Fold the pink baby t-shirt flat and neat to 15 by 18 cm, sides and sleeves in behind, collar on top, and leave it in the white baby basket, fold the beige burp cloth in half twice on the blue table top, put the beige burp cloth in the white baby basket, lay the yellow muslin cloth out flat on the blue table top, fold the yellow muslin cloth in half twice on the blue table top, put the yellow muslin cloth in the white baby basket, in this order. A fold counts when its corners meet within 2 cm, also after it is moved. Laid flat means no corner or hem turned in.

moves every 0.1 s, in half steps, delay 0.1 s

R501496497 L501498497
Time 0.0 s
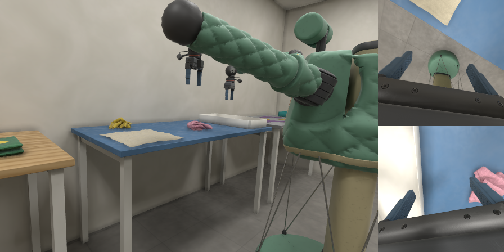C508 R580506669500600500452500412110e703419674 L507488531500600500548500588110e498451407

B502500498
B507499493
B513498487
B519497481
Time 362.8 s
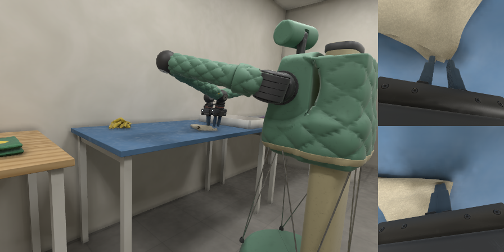C508 R542558664502600495587501549000e661473697 L552555630491598515586501551025e473457539

R507492510
R507484510496500502500
R505476511495502503500e507500501
R505472511493504503500e512496501
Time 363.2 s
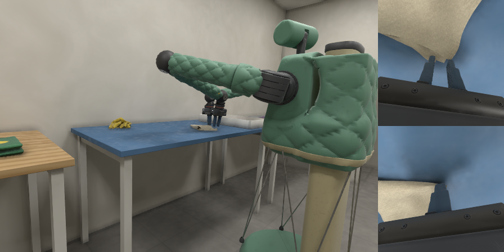C508 R544556667501600493587502549000e664473697 L552555630491598515586501551025e473457539

R504468509493504503500e514502502
R502468508494502505500e510510502
R501474506494502505500e507504501
R500482504e503506501
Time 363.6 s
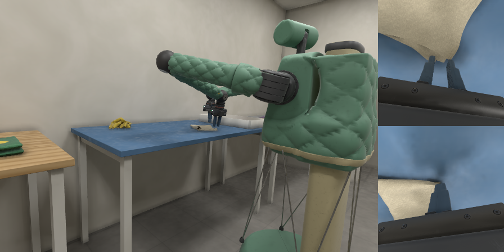C508 R544550669497599488588508546000e668472698 L552554630491598515586501551025e473457539

R500490500498502501500e491508500
hold
R499496498
hold
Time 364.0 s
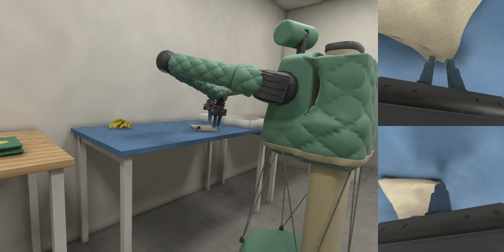C508 R544549670497599487589509545000e669472698 L552555630491598515586501551025e473457538

hold
R500496500 L501496497501496497500
R499494503500500500510 L500496496501488497500e502502504
R498490505497500499507 L502494495498480496500
R500486509496500500506 L505492496497472495500
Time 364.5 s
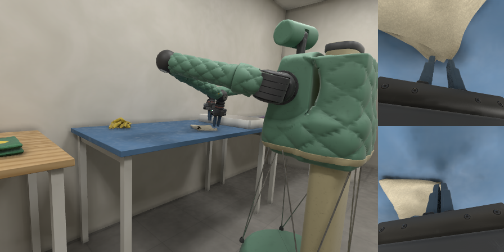C508 R544548671497599485589510545007e669472698 L552554629492599513580499560025e473456539

R499486512496502500500 L502494495497468495500
R499486512497502499508 L502494495498466496500
R500486513498502501500 L504494494498464496500
R498486514496502502505 L504494494497464495500
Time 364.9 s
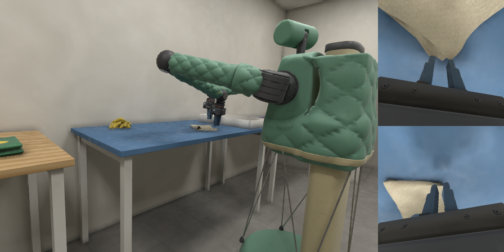C508 R544546674496599483589511544012e670472698 L553553629492599510563498577025e473457539

R498484514496502500500 L502494495499466494500
R497482517496502500505 L500496496500466496500
R498482519496502500500 L502496495498466496500e501506506
R500484518496502500504 L503496496498466496500
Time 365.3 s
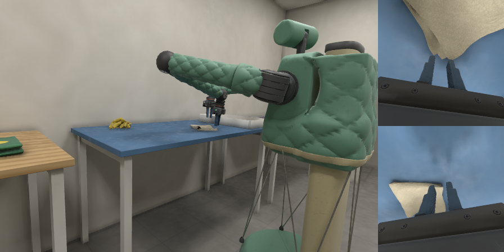C508 R543543678496598479590513542022e671472698 L553553628494600507540497591025e473457540

R499484516496502500500 L504498498500466496500
R497484517496502500503 L503500496500466496500
R497484512 L501502497501466497500
R498486510497502499500 L502502499501466497500e502510508
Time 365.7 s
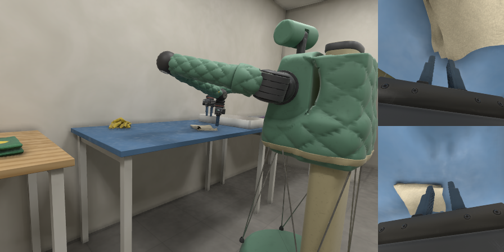C508 R543540682496597476590514541029e671473698 L554553628495600505515496599025e473458540

R499490507 L504504498502466495500
L504504498502464495500
R500496500 L504506498501466497500
L504504500501468497500
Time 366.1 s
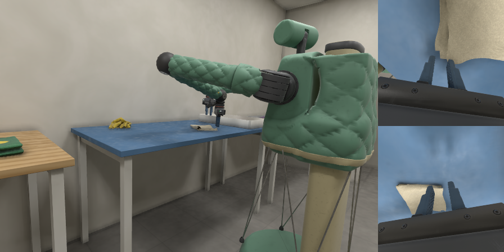C508 R543539684496597475591514540029e671473698 L554555628497600504488495599025e473460540

R501496497 L504504500501470497500e502510508
L504504500501472497500
L504504500501476497500
L502504499501482497500
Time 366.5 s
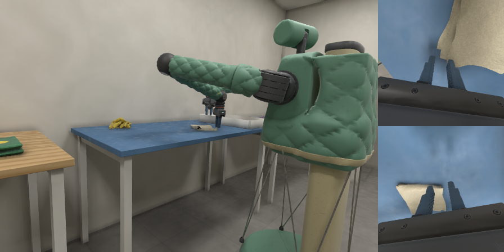C508 R543539684496597475591514540029e671472698 L555556629498600504468495594025e473460541

L502500499499488498500
L501498497500492500500
L501498497
hold
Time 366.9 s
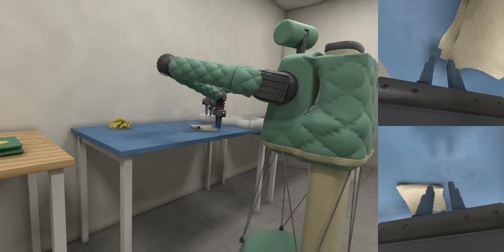C508 R543539684496597475591514540029e671472698 L556557629498600504461495592025e473461541

hold
L499504498
L500510500
L500514500
L500514500
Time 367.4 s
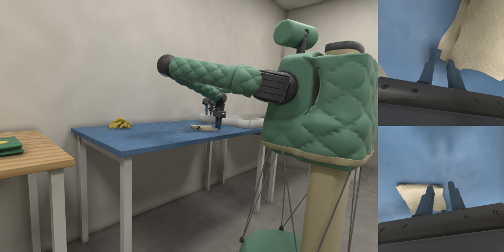C508 R543539684496597475591514540029e671472698 L555559629498600504461495592025e473462542

L499510498
L499506498
L499502498
L501500497500500500496
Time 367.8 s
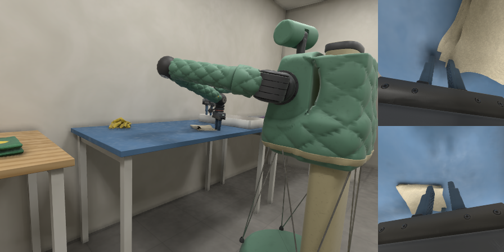C508 R543539684496597475591514540029e671472698 L555561630498600504461496592025e473464543

L499500498
L498500501500500500491
L499500503
L499500503500500500496
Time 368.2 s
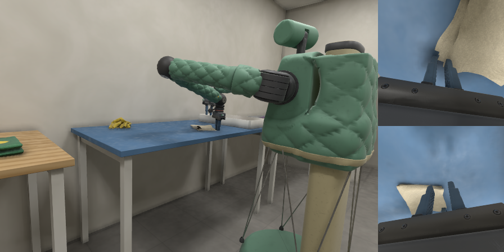C508 R543539684496597475591514540029e671473698 L555561630498600504461496592016e473464543

L497500504
L496500502500500500496
L498498501499498498500
L498498501496498497500
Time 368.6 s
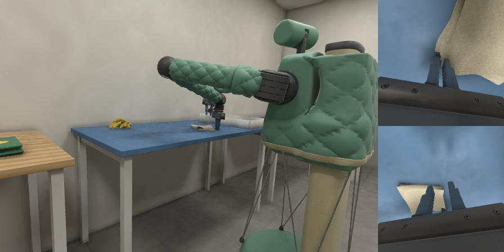C508 R543539684496597475591514540029e671473698 L555561631498600503461497592008e474464543

L499498503495500498495
L499496503495500498500e505504511
L500496500496500497500
L499496498
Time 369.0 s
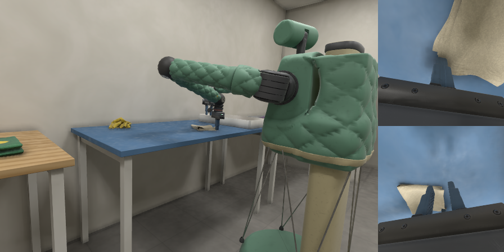C508 R543539684496597475591514540029e671473698 L554561632500600500461500592000e474464544

L499494498
L499490498
L498486496
L497486495
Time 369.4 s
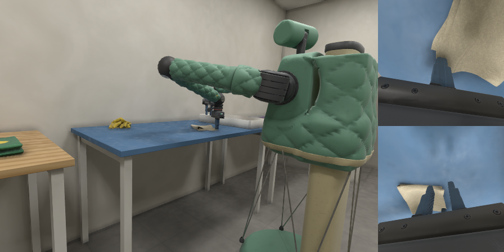C508 R543539684496597475591514540029e671473698 L554559632500600500461500592000e474463544

L499490494
hold
hold
hold
L499494498
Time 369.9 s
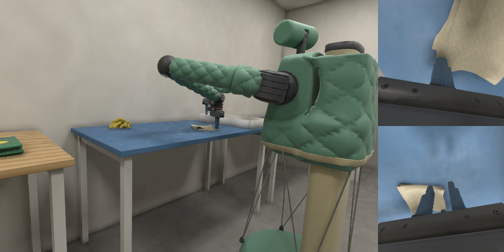C508 R543539684496597475591514540029e671473698 L554559632500600500461500592000e474463543

L499490498500500500507
L501486497
L501484497500502500508
L501486497500504500500
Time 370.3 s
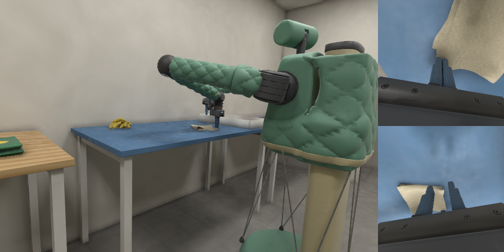C508 R543539684496597475591514540029e671473698 L554556632500600499462500592006e474462543

L499490498501508502506
L499490498503516501500
L498490496503524501505
L498492496501528502500
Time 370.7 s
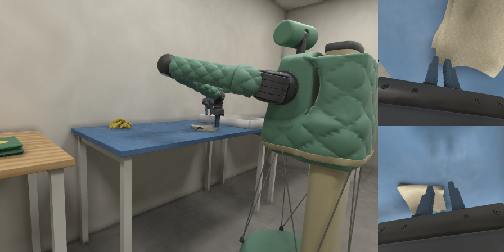C508 R543539684496597475591514540029e671473698 L554555632499600501472499596017e474461542

L498494496501532502505
L498494496501534502500e503502505
L498494496502534504504
L498494496502534504500
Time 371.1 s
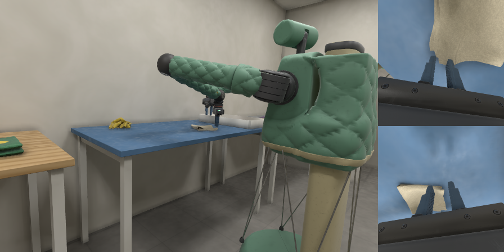C508 R543539684496597475591514540029e671472698 L553554631497600502497498600026e474460542

L498494496499532503505
L496494497499532503500
L498494496501532502504
L498496496501534502500
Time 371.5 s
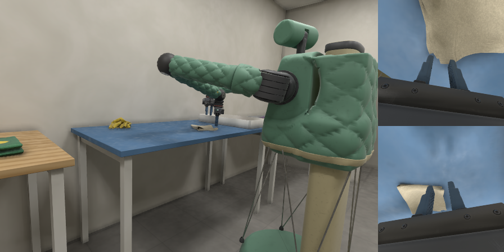C508 R543539684496597475591514540029e671472698 L553553631496600502522499597035e473460541

L498496496500534504504
L498496496500532504500
L498496496499528503500
L498496496499520503500e503502505
